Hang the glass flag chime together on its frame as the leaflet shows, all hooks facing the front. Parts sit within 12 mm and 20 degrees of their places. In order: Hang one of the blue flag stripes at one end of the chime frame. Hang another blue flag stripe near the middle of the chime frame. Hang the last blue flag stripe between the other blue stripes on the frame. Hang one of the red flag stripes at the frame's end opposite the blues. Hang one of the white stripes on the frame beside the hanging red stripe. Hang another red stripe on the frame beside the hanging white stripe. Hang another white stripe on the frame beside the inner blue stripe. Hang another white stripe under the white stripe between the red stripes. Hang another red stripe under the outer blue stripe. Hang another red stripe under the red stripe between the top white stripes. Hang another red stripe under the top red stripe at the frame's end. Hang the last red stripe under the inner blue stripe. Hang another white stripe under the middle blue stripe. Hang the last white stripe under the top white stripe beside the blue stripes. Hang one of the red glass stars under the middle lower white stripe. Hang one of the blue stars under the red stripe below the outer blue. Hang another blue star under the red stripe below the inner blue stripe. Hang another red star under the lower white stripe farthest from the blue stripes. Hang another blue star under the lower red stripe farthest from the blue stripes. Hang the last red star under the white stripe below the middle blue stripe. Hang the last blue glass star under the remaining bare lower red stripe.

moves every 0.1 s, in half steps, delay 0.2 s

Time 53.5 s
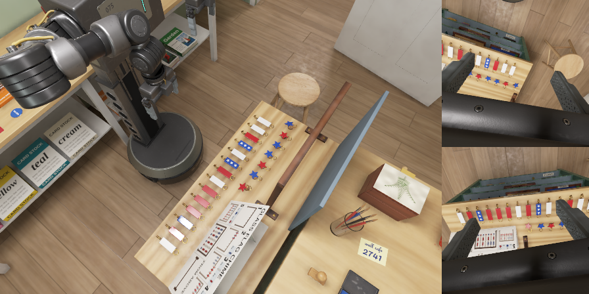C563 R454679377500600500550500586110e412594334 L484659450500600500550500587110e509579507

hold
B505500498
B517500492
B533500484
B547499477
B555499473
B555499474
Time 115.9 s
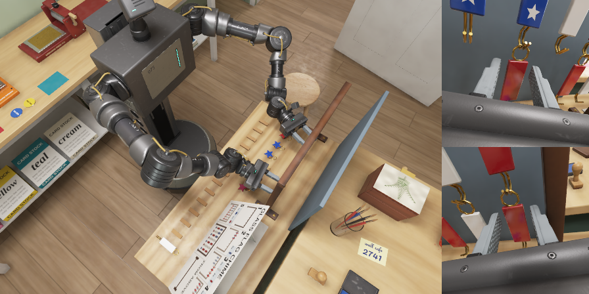C563 R556738322587515452452500412042e456679322 L591737371557497418418499443042e561706482

R436504530512490523500e428504445 L450512531533508522500
R416506526512488525500 L436516520537506523500
R401514505512490527500 L427526509539504523500
R393522485512490529500 L420532502539502523500
R388526466512494529500e403474457 L418534500539498523500
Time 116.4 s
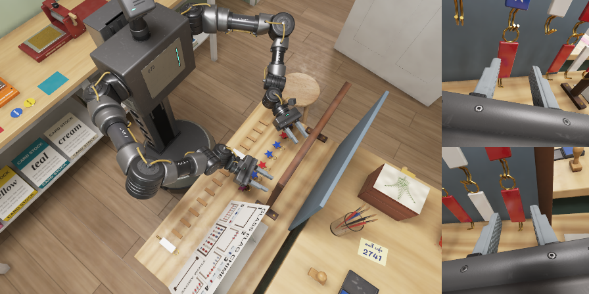C563 R541739327586533461459500409042e441679311 L579741376551526418416499447042e564692488

R387526458512494529500e404472463 L416534500539496523500
R389528450512496529500e402474469 L416534500539494523500
R392530444514498529500e394490471 L416538500538492525500
R396530443514500529500e398502475 L418540500536488525500
R396530441512502529500e405496483 L420540500536486525500
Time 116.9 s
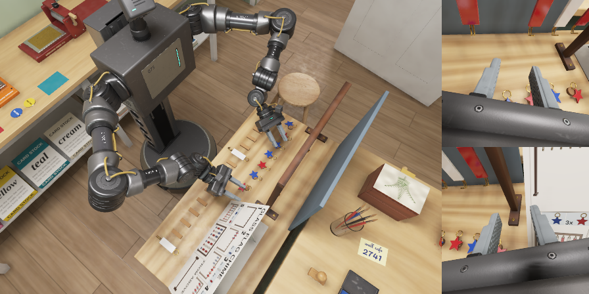C563 R514746317577556469463500407042e417674301 L558749375545558432417499444042e560681472

R396528439512504529500e414492490 L420542500534484524500
R398530439512506529500e418498494 L420544500534482524500
R400530437512506529500e418514494 L420546500532480524500
R400534435512508529500 L420548500530480526500
R400534433512508527500 L424554501528480526500e447504426
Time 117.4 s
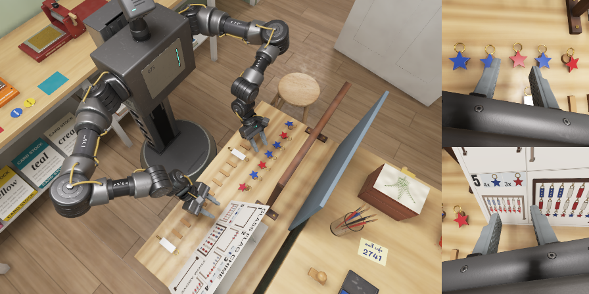C563 R492752304562574474460500408042e398674298 L541758375539580454424499435042e551677452

R400534433512510527500 L430558501528478528500e448506434
R404536435514512527500 L450554503524476526500e459516449
R404538435514514527500e462520501 L464552503522476528500e474530468
R408544435514514525500 L484536505515484519500
R410550436514514525500 L494518504507492511500
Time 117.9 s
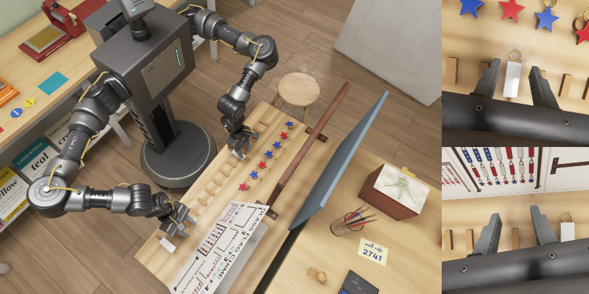C563 R468761287542588479453501412042e383677298 L525771375525595480438500422042e540679434

R426554447512514523500
R443556462513516521500
R469540480509512515500
R487520491
hold
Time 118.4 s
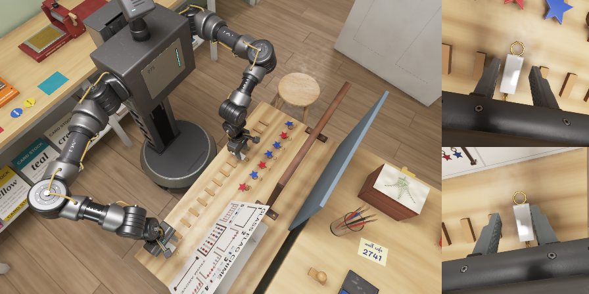C563 R449774274521597486442501419042e380682298 L523774376520597486442500418042e538682432

hold
hold
hold
hold
R502498502 L500500500
